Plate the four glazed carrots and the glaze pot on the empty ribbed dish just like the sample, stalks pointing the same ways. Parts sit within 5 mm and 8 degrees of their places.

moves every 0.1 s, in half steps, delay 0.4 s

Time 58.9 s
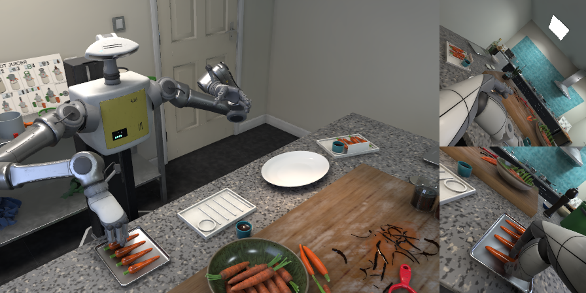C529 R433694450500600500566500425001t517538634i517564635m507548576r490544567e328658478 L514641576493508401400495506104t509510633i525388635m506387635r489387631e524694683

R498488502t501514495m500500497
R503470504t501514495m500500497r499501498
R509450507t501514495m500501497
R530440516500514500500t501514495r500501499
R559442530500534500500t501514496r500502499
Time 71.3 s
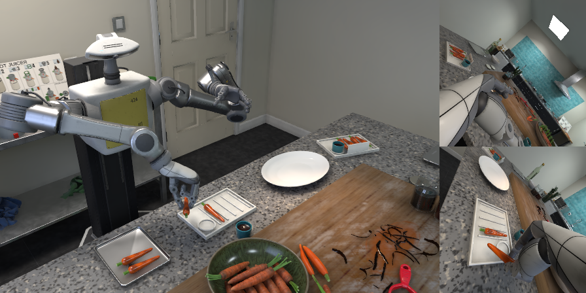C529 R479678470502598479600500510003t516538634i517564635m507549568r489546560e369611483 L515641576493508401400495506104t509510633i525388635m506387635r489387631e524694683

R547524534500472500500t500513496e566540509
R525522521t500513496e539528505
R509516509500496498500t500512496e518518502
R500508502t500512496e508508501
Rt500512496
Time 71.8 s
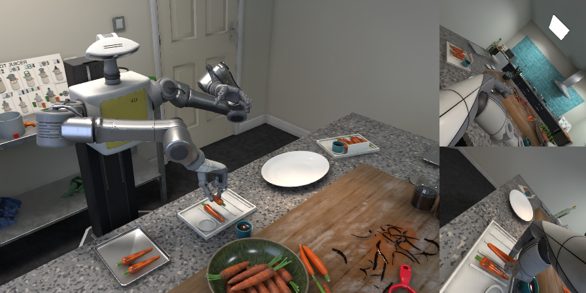C529 R502682486512598483579501562003t516538634i517564635m507549568r489546560e391622483 L515641576493508401400495506104t509510633i525388635m506387635r489387631e524694683

Rt500513496
R496498501t500513496
Rt500512496
Rt500512496
R496498499t500512496
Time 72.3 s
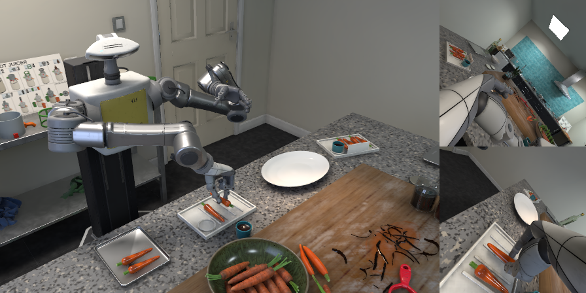C529 R506686489514598484575500567002t516538634i517564635m507549568r489546560e396626484 L515641576493508401400495506104t509510633i525388635m506387635r489387631e524694683

R494498499t500513496
Rt500513496
Rt500512496
Rt500512496
Rt500512496
R498504500t500512496
R498516500t500513496
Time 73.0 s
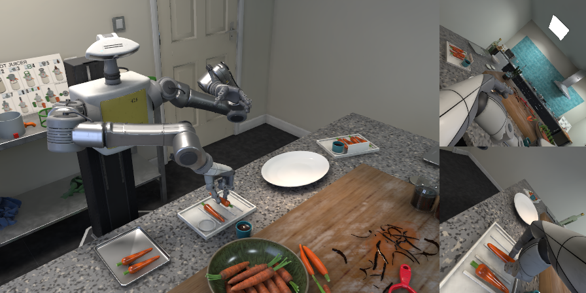C529 R506686489514598484575500567003t516538634i517564635m507549568r489546560e395626484 L515641576493508401400495506104t509510633i525388635m506387635r489387631e524694683

R498526500t500513496
R496528501500498500500t500512496
R496524501t500512496
R498516500t500512496
R498510500t500506498i501494498
Rt500501500i500500501
Rt500499500i500501500
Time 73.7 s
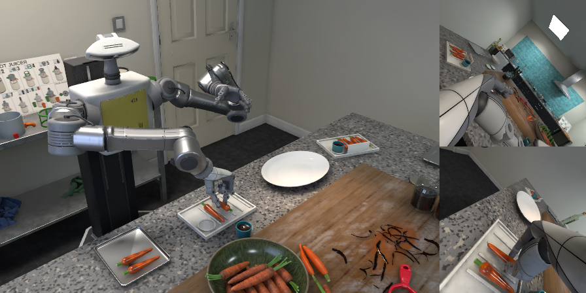C529 R506690489514598484574501567002t516538634i517564635m507549568r489546560e396628483 L515641576493508401400495506104t509510633i525388635m506387635r489387631e524694683

Ri500501500
Rt500500499i500501499
Ri500501500
Ri500502500
hold
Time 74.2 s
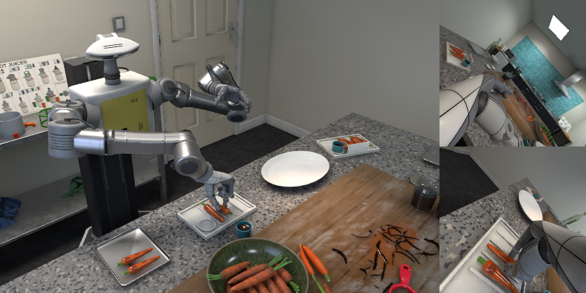C529 R506693488514598484574500567005t516536634i517565636m507549568r489546560e396630483 L515641576493508401400495506104t509510633i525388635m506387635r489387631e524694683

Ri499502500
Rt500499500
hold
Ri500502501
hold
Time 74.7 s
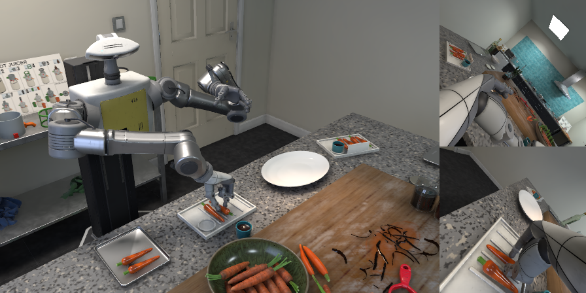C529 R506693488514598484574500567005t516536633i517566635m507549568r489546560e396630483 L515641576493508401400495506104t509510633i525388635m506387635r489387631e524694683

hold
R498500500
Ri499502500
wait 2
R498492500
R498482500t499498500i499504500
R494462497t500497500m500500502r500499502
R482446488500504500500t499497501i500501500m500498504r500499505e488474504
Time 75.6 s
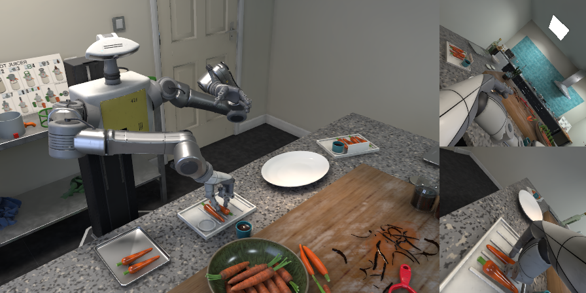C529 R506693489514598484574500567006t516535633i517567635m507549568r489546560e396630483 L515641576493508401400495506104t509510633i525388635m506387635r489387631e524694683

R459444469505520503500m500498508r500497507e467464498
R441450450509536505500m500499505r500498507e447460495
R427466437513550506500t500499500m500500503r500499506
R424478434513558506500m500500502
R424486434515562506500
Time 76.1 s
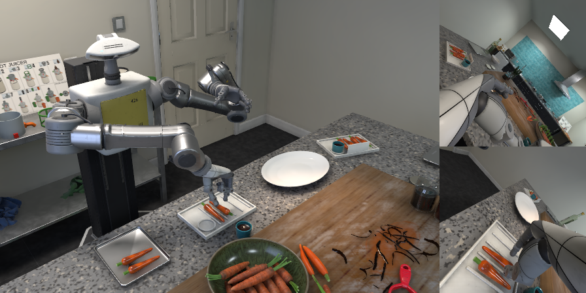C529 R505687487513598484575500567011t516533634i516571635m507548570r489545562e394627483 L515641576493508401400495506104t509510633i525388635m506387635r489387631e524694683

R422492434517562504500m500500502e436470501
R420496432516564502500m500500502e436472503
R420496434516562502500m500500502e438478504
R420498434516562500500m500500502e440482506
R420500434516562498500m499500502
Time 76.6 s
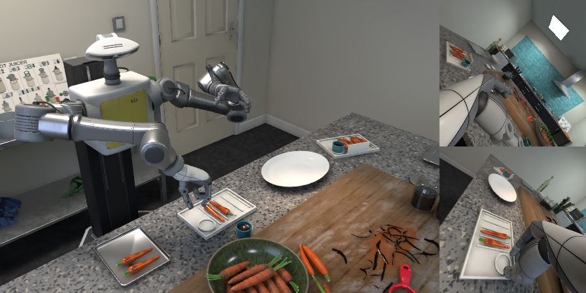C529 R488679472503600491596500528011t515531634i516570635m507546576r489544571e377617481 L515641576493508401400495506104t509510633i525388635m506387635r489387631e524694683

R420502432513562494500
R420504434513562492500m500501502
R421510436513562492500m500501501e447500507
R423514440513558492500r500500501e452504507
R437522450509544493500e462510501
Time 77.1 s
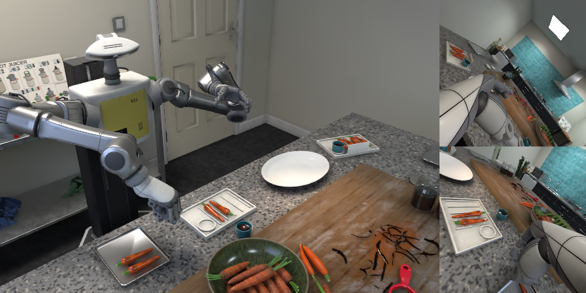C529 R465678453503600508594500466011t515531634i516570635m507546579r489544571e358611482 L515641576493508401400495507104t509510633i525388635m506387635r489387631e524694683

R450528462503528495500
R471526480502514498500
R489518493
R498506498
hold
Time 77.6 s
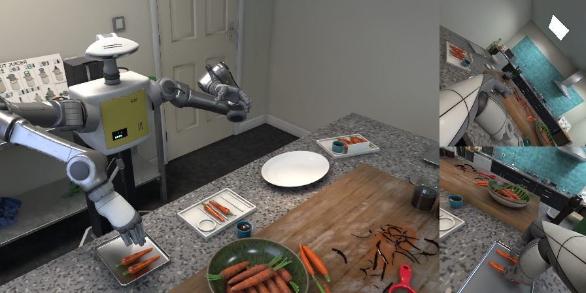C529 R448682437515598514568500427011t515531634i517570635m507547580r489544572e343612484 L514641576493508401400495506104t509510633i525388635m506387635r489387631e524694683

R498498502
hold
hold
hold
hold
R501498504
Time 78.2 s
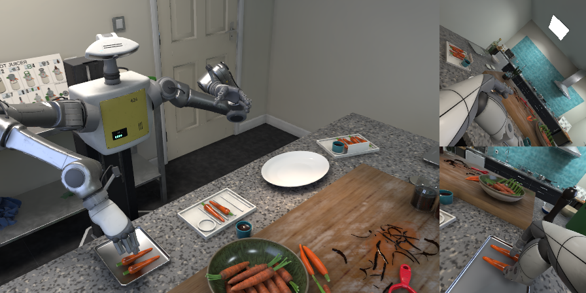C529 R445686435516598514565500424011t515531634i517570635m507547580r489544572e341614483 L514641576493508401400495506104t509510633i525388635m506387635r489387631e524694683

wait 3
R498512502
R498526502
R498534502
R498530502
R496522503
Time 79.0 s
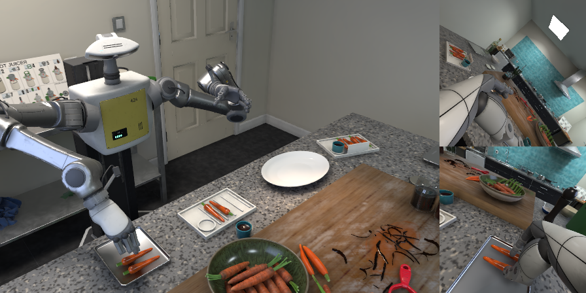C529 R445686435516598514565500424011t515531634i517570635m507547580r489544572e341614483 L515641576493508401400495506104t509510633i525388635m506387635r489387631e524694683

R498514502
hold
hold
hold
R498498502t500503500i500497500
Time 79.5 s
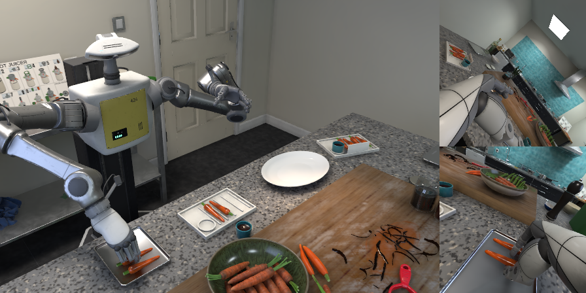C529 R445694435516598514565500424011t515531634i517570635m507547580r489544572e342617482 L515641576493508401400495506104t509510633i525388635m506387635r489387631e524694683

Rt501504500i500496500
Rt501504500i500496500
Rt500504500i500495500
Rt501504500i501495500
Ri500499500
Ri500496499r500500499
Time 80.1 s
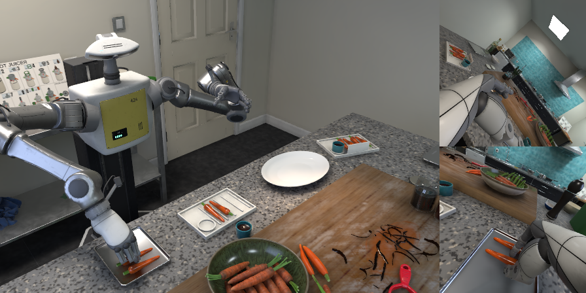C529 R445694435516598514565500424007t516534634i517567635m507547580r489544572e342617481 L514641576493508401400495506104t509510633i525388635m506387635r489387631e524694683

Rt500508498i501491497m500500498r500500497
Rt501513496i502486495m500500496
Rt501513495i502486495r500500497
Rt501515495i502486495m500500497r500500497
Rt501514495m500500497r500500497
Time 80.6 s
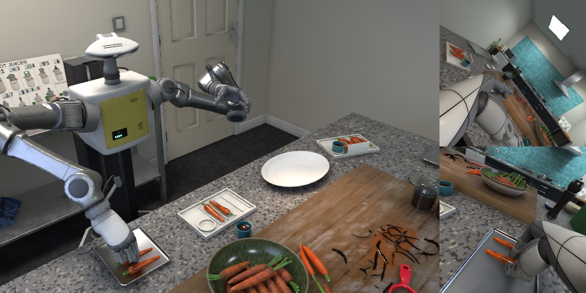C529 R445694435516598514565500424004t516536635i517565636m507547580r489544571e342617481 L514641576493508401400495506104t509510633i525388635m506387635r489387631e524694683

Rt501514495m500500497r500500497
Rt501514495m500500497r500501497
Rt501514496m500500497r500501497
R498494502t501514496m500500497r500501497
R498486502t501514496m500500497r500501497
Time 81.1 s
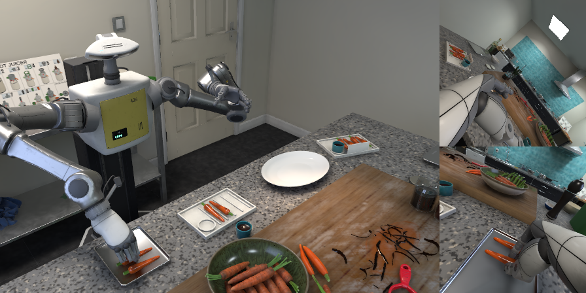C529 R445694435516598514565500424002t516537634i517563635m507548575r489544566e342617481 L515641576493508401400495506104t509510633i525388635m506387635r489387631e524694683

R503470504t501514495m500500497e507486505
R507450509t501514495m500500497r500501498e507476509
R524440525498510500500t501514495m500501497r500501499
R547440548498528500500t501514496
R568454567500544500500t501514496
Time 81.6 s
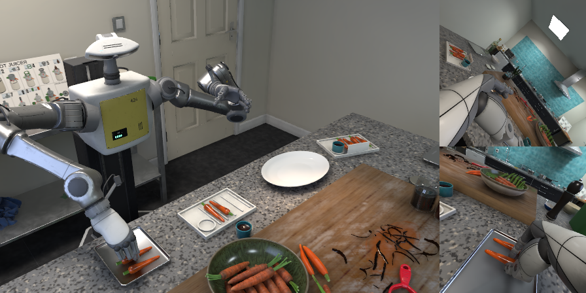C529 R445693435516598514565500424002t516537634i517563635m507548571r489545561e342617482 L514641576493508401400495506104t509510633i525388635m506387635r489387631e524694683

R579468576500554500500t501514496e585466504
R583482577500558500500t501514495e610464509
R581490578500560502500t501514495e627466515
R582494580500560502500t501514495e641468525
R582496580500560500500t501514495e651472538
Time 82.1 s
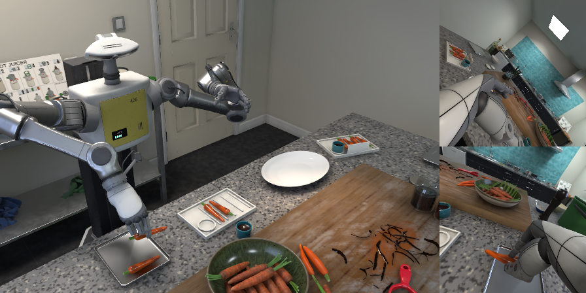C529 R456680446519598510546500411003t516537634i517563635m507549567r489546560e347610484 L514641576493508401400495506104t509510633i525388635m506387635r489387631e524694683

R583498577498560500500t501514495e656480549
R583500577500562502500t501514496e659492559
R584502579500562502500t501514496e657504569
R582504580500562502500t501514496e654518578
R581508578500560502500t501514495e647534585
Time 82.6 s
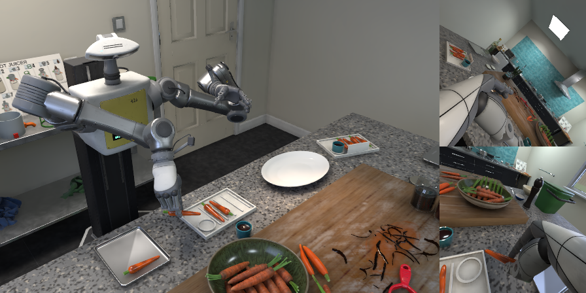C529 R477678465522597499494500400003t516537634i517563635m507549567r489546560e378601490 L515641576493508401400495506104t509510633i525388635m506387635r489387631e524694682

R581512578500558500500t501514495
R572518571500550500500t501514495
R556524557500534500500t501514495
R535526538500518500500t501514496
R515522518500508500500t501514496
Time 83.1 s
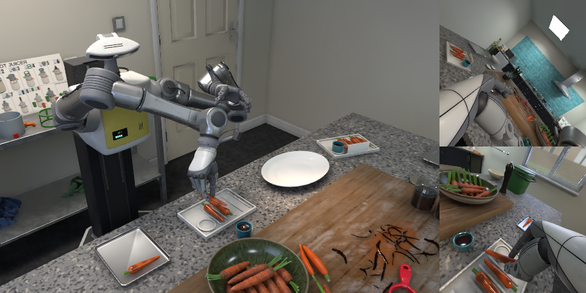C529 R497679483518598489447500415003t516537634i517563635m507549567r489546560e416602508 L515641576493508401400495506104t509510633i525388635m506387635r489387631e524694683

R503514506t501514496
Rt501514495
Rt501514495
Rt501514495
Rt501514495
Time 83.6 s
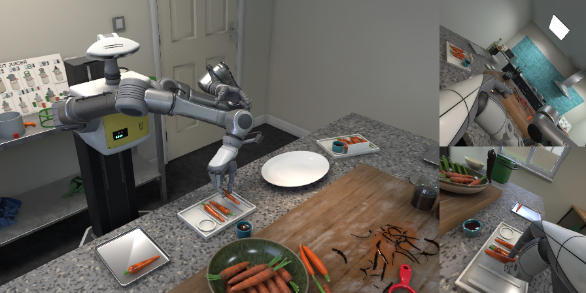C529 R510685496514598484425500433003t516537634i517563635m507549567r489546560e435614523 L515641576493508401400495506104t509510633i525388635m506387635r489387631e524694682

Rt501514495
R496498499t501514496
R494498497t501514496
Rt501514496
Rt501514495
Rt501514495
Rt501514495
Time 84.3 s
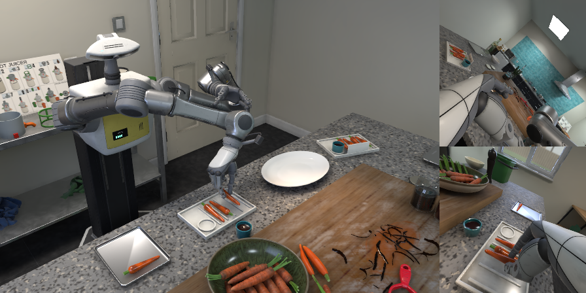C529 R510685496514598484426500433003t516537634i517563635m507549567r489546560e436615523 L515641576493508401400495506104t509510633i525388635m506387635r489387631e524694682

R496500501t501514495
R498510500t501514495
R498522500t501514496
R498528502500502500500t501514496
R498526502t501514496
R496520501t501514495e509514505
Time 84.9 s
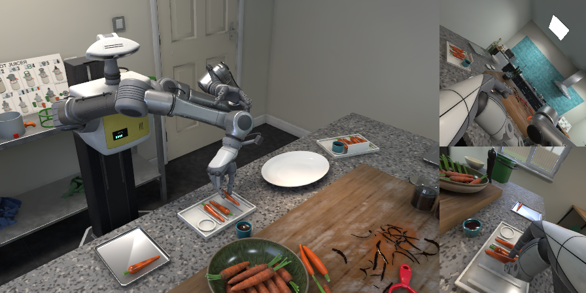C529 R510685495514598484426500433003t516538634i517563635m507549567r489546560e435615522 L515641576493508401400495506104t509510633i525388635m506387635r489387631e524694682

R496512499t501511497i502489497
R496504501t500504499i500496499
Rt500499500i500500499
Ri500501500
Rt500499500
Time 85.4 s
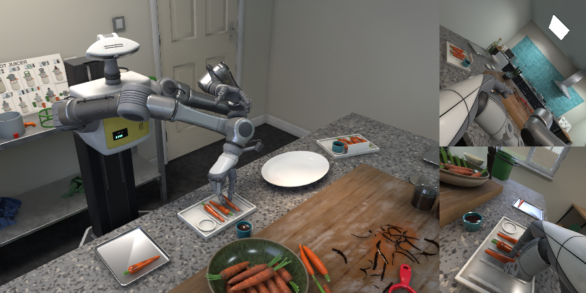C529 R510692496514598484425500434003t516537634i517563635m507549567r489546560e437618522 L515641576493508401400495506104t509510633i525388635m506387635r489387631e524694682

Rt500499500i500501500
Rt500498500
hold
Ri500501500m500500502r500499502
Rr500499504
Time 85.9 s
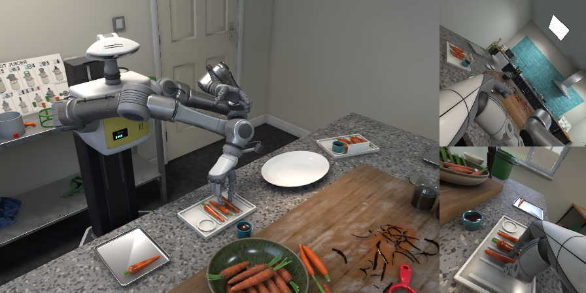C529 R510693496514598484425500434005t516536634i517565636m507549567r489546560e437618522 L515641576493508401400495506104t509510633i525388635m506387635r489387631e524694682

Rm500498508r500499506
Ri500501500m500499505r500499506
Rm500499508r500499506
Rm500500506r500499505
R496490501i499500500r500499503
R496480499t499498500i499502500
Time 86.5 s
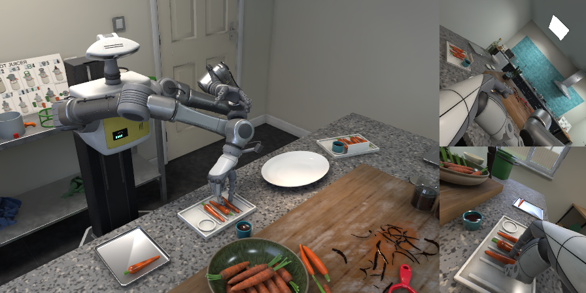C529 R510693496514598484425500434007t516534634i517567635m507548570r489545564e437618522 L515641576493508401400495506104t509510633i525388635m506387635r489387631e524694682

R491460493t499497500m500500501
R481446482500496500500i500502500
R460444459503480504500
R441452435507464507500e428450443
R426466419510452511500r500500501e410456430
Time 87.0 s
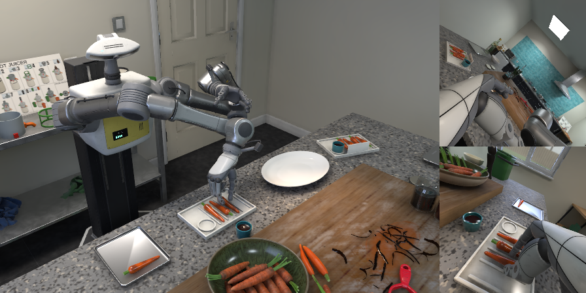C529 R510691495514598484425500434008t516534634i516568635m507547579r489544571e437618522 L515641576493508401400495506104t509510633i525388635m506387635r489387631e524694682

R424478416510444513500e403470427
R426490415508440515500e401484429
R426494417506440515500e402492435
R426496419506440515500e403498441
R426498417504440516500e404504447
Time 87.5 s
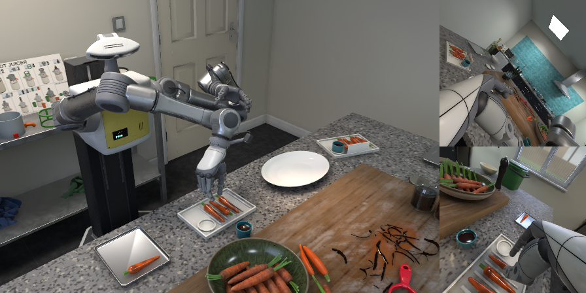C529 R501680485513599489438500422011t515531634i517570635m507547580r489544571e422606511 L515641576493508401400495507104t509510633i525388635m506387635r489387631e524694682

R426498417500440516500e407508454
R426500419498440516500e408512460
R426502419498440516500e408516464
R426504419496440515500e411520470
R425508422494440515500e416524473
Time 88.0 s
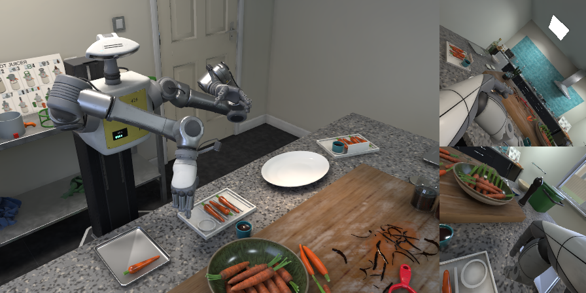C529 R481678461499600500493500400011t515531634i517570635m507547580r489544572e395603494 L515641576493508401400495507104t509510633i525388635m506387635r489387631e524694683

R429514425494444513500e422526478
R439522438493458509500e441526482
R453528452495474505500e462524487
R474524473498488502500
R488516489
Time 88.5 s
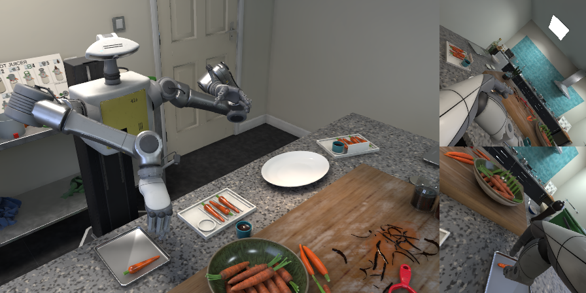C529 R462679440486599493546500411011t515531634i517570635m507547580r489544572e371607485 L515641576493508401400495507104t509510633i525388635m506387635r489387631e524694683

R496508499
hold
hold
hold
hold
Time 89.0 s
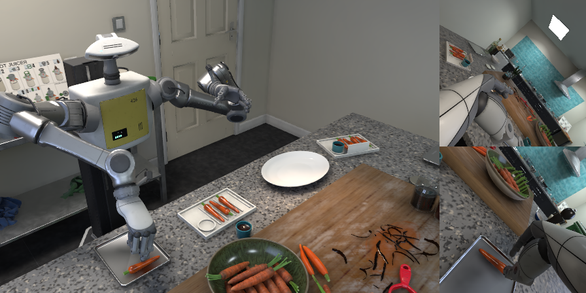C529 R452685428483598486565500424011t515531634i517570635m507547580r489544572e361611482 L515641576493508401400495506104t509510633i525388635m506387635r489387631e524694683

hold
R501498504
hold
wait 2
R498514502
R498528500
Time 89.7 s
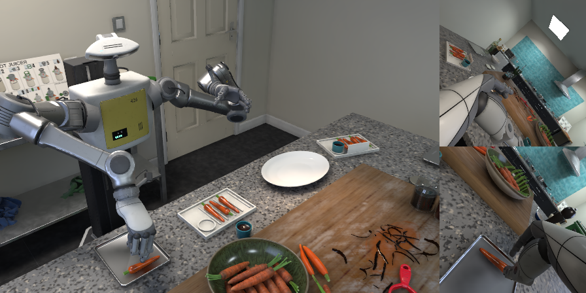C529 R452686429483598486565500424011t515531634i517570635m507547580r489544572e361612482 L515641576493508401400495506104t509510633i525388635m506387635r489387631e524694683

R500534500
R500530500
R498522502
R498514502
hold
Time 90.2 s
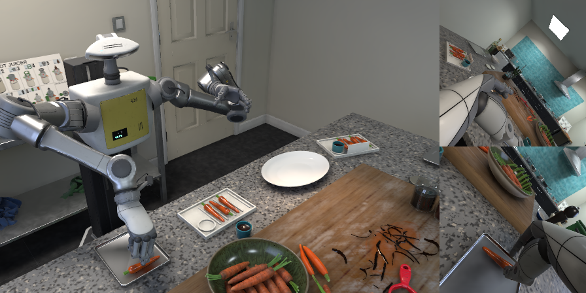C529 R452689429483598486565500424011t515531634i517570635m507547580r489544572e362613481 L515641576493508401400495506104t509510633i525388635m506387635r489387631e524694683

R498502500
hold
Rt501503500i500497500
Rt501505500i500495500
hold
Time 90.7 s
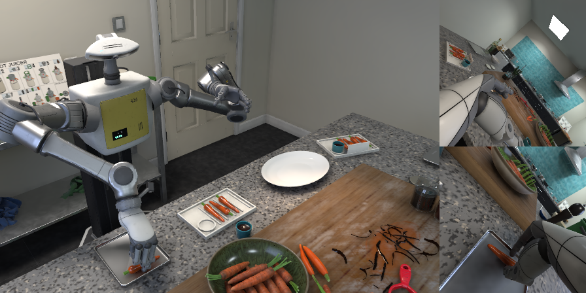C529 R452694428483598486565500424011t515531634i517570635m507547580r489544572e363616480 L515641576493508401400495506104t509510633i525388635m506387635r489387631e524694683

Rt501504500i501495500
Rt501504500i501495500
Rt500503499i500497499r500500499
Rt501508497i501492497m500500498r500500497
Rt501513496i502487495m500500496
R498498502t501514495i502487495r500500497
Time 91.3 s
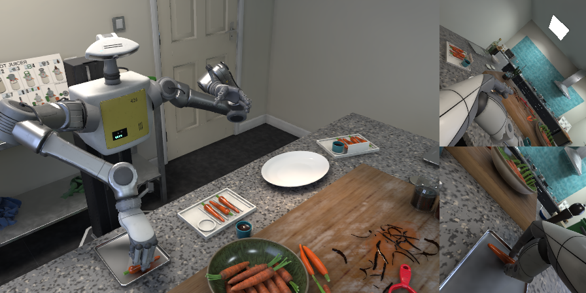C529 R452694428483598486565500424005t516535634i517565636m507547580r489544572e363616480 L515641576493508401400495506104t509510633i525388635m506387635r489387631e524694683

Rt501514496m500500497r500500497
Rt501514496i502487496m500500497r500500497
Rt501513496m500500497r500500497
Rt501513496m500500497r500501497
R498494500t501513496m500500497r500501497
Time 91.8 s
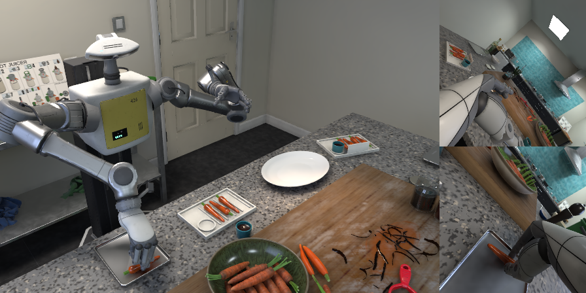C529 R452694428483598486565500424002t516537634i517563635m507547577r489544569e363616480 L515641576493508401400495506104t509510633i525388635m506387635r489387631e524694683

R498488500t501513496i502487495m500500497r500501497
R501472504t501513496m500500497r500501497
R505452509t501513496m500500497
R520440526500490500500t501513496m500501497r500501498e508470513
R541440549498476500500t501513496r500501499e516470514
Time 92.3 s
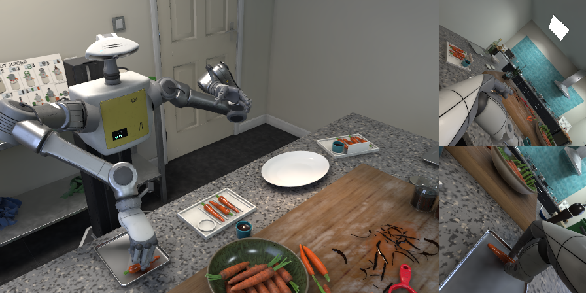C529 R452694428483598486565500424002t516537634i517563635m507547572r489544564e362616480 L515641576493508401400495506104t509510633i525388635m506387635r489387631e524694683

R560452568498464500500t501513496e520478511
R569468577500454500500t501513496e525486509
R571482579502446500500t501513496e529490506
R571488579502444500500t501513496
R572494581500444500500t501513496
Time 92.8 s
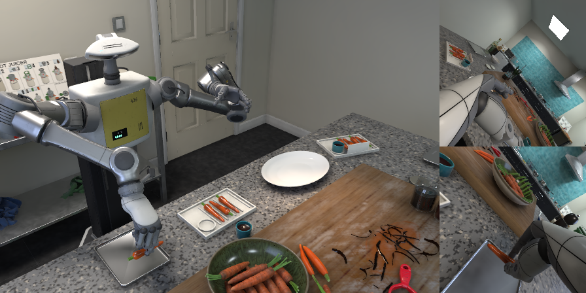C529 R457683433484597484570500429003t516537634i517563635m507548568r489546560e363610483 L514641576493508401400495506104t509510633i525388635m506387635r489387631e524694683

R572498581500444500500t501513496
R572498581502444500500t501513496e549504503
R571498579502444498500t501513496e553506505
R571500579502444498500t501513496e555516503
R571502579502444500500t501513496e563526501
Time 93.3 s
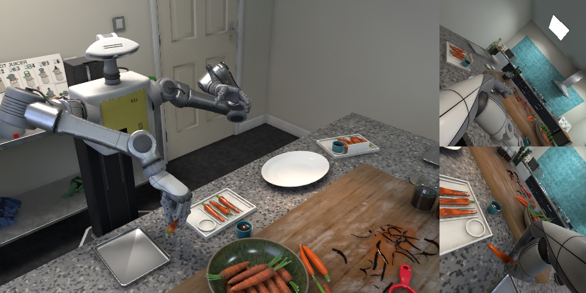C529 R475678454492597478595500468003t516537634i517563635m507548568r489546560e369608484 L515641576493508401400495506104t509510633i525388635m506387635r489387631e524694683

R573500579502444500500t501513496e569536501
R571502579502444500500t501513496e573546500
R569506577502444498500t501513496e577550504
R569510577502446498500t501513496
R562516568500456500500t501513496
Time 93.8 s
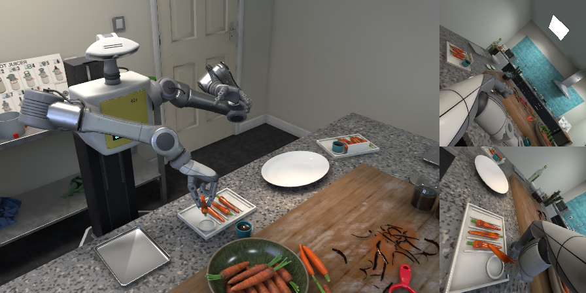C529 R495678474503597478598501518003t516537634i517563635m507548568r489546560e382610486 L515641576493508401400495506104t509510633i525388635m506387635r489387631e524694683

R550524554500470500500t501513496
R531524536500484498500t501513496
R513520518t501513496
R501512506t501513496
Rt501513496
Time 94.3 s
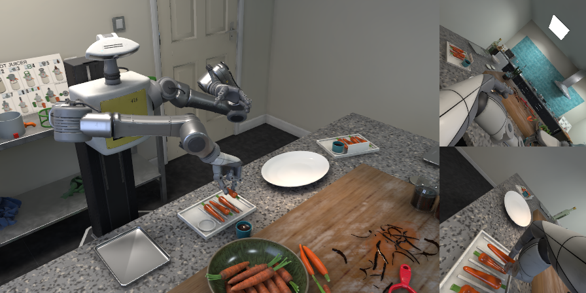C529 R514681495513598482579501561003t516537634i517563635m507548568r489546560e402622488 L515641576493508401400495506104t509510633i525388635m506387635r489387631e524694683

Rt501513496
Rt501513496
Rt501513496
Rt501513496
Rt501513496
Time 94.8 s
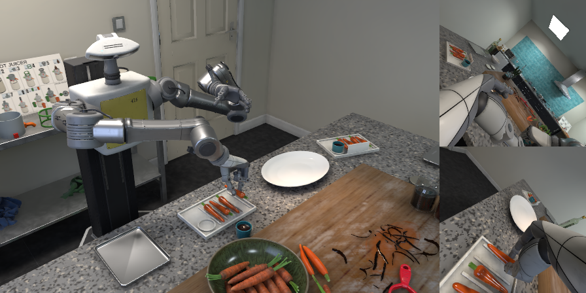C529 R518685500515597483575500566003t516537634i517563635m507548568r489546560e407626489 L515641576493508401400495506104t509510633i525388635m506387635r489387631e524694683

R494498499t501513496
Rt501513496
Rt501513496
Rt501513496
Rt501513496
Rt501513496
R498510498t501513496
